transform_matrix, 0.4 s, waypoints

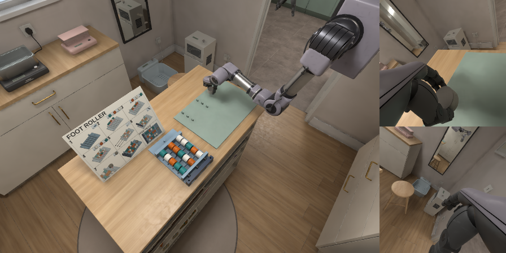R 487 -386 1201, 0 0 -100, 100 0 0, 96, tips 15 -12 123, 26 105 124, 5 106 125, -16 106 122, -40 102 103. L 503 245 916, 0 -1 -100, -91 42 0, 42, tips 15 -18 124, 23 -75 125, 5 -75 125, -12 -42 56, -28 -39 51. Base. Camera -97 994 1837, 43 -40 -81, -68 -73 0
right matrix: 0.000 1.000 0.000 0.487 1.000 0.000 0.001 -0.386 0.001 0.000 -1.000 1.201; gripper: 0.096; thumb: 0.015 -0.012 0.123; index: 0.026 0.105 0.124; middle: 0.005 0.106 0.125; ring: -0.016 0.106 0.122; little: -0.040 0.102 0.103
left matrix: -0.419 -0.908 0.003 0.503 -0.908 0.419 -0.006 0.245 0.004 -0.005 -1.000 0.916; gripper: 0.042; thumb: 0.015 -0.018 0.124; index: 0.023 -0.075 0.125; middle: 0.005 -0.075 0.125; ring: -0.012 -0.042 0.056; little: -0.028 -0.039 0.051
base: 0.000 0.000 0.000

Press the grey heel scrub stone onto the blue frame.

right matrix: 0.000 1.000 0.000 0.487 1.000 0.000 0.000 -0.386 0.000 0.000 -1.000 1.201
left matrix: 0.026 -1.000 0.009 0.488 -1.000 -0.026 0.000 0.353 0.000 -0.009 -1.000 0.927; gripper: 0.027; thumb: 0.017 -0.046 0.117; index: 0.022 -0.060 0.122; middle: 0.005 -0.060 0.121; little: -0.027 -0.039 0.052
